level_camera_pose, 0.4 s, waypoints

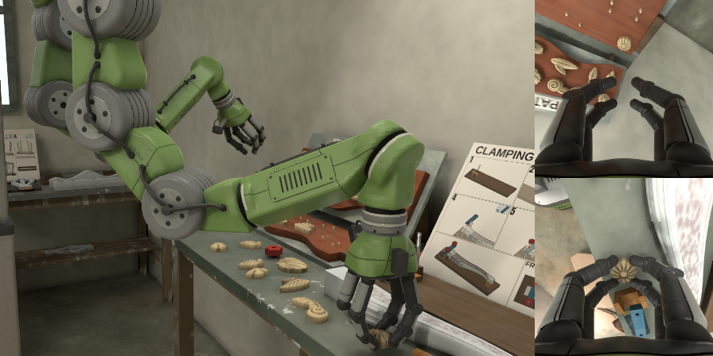R 161 336 679, 0 100 1, 95 -1 32, 13, tips 19 -14 146, 18 15 146, -18 15 146, -18 -15 146. L -42 165 1476, 45 80 40, -78 13 62, 19, tips 19 18 147, 18 -18 147, -18 -18 147, -18 17 147. Base. Camera 371, 0 17 99, 100 -2 0
R540584420500600501595499532013t500500500i500500500m500500500r500500500 L490541619545580540422513562019t500500500i500500500m500500500r500500500 B500500500

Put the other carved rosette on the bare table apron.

R538571435500600501595500532000t499511496i500482493m500483493r500517493 L489541619545580540422513562020t500501500
